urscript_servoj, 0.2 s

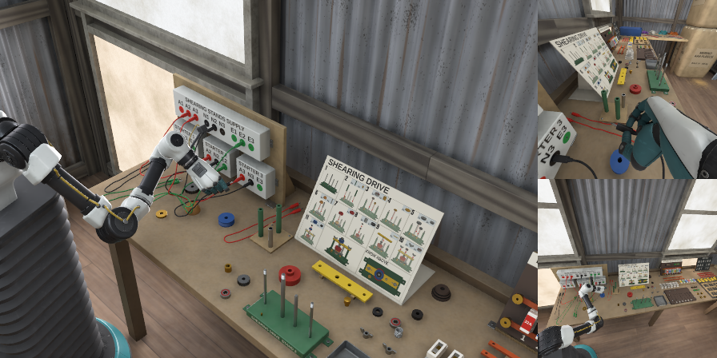R joints 9 40 104 -9 -105 126, 413 -563 163, 47 -28 -84, -51 -86 1, 1, tips 18 36 106, 18 59 108, 7 45 63, -10 43 56, -22 42 51. Torso joints 397. Base. Camera -830 -1341 1271, 72 36 -59, 44 -90 0
servoj([0.1499, 0.6938, 1.8077, -0.1554, -1.8275, 2.1960])
rq_move(253)
set_thumb([0.018, 0.036, 0.106])
set_index([0.018, 0.059, 0.108])
set_middle([0.007, 0.045, 0.063])
set_ring([-0.010, 0.043, 0.056])
set_little([-0.022, 0.042, 0.051])
set_torso([0.397])
set_base([0.000, 0.000, 0.0000])

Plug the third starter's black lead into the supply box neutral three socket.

servoj([0.2115, 0.6518, 1.8409, -0.1744, -1.8464, 2.0955])
rq_move(255)
set_thumb([0.018, 0.040, 0.104])
set_index([0.019, 0.054, 0.105])
set_ring([-0.011, 0.043, 0.055])
set_little([-0.021, 0.041, 0.052])
set_base([0.000, 0.000, 0.0004])
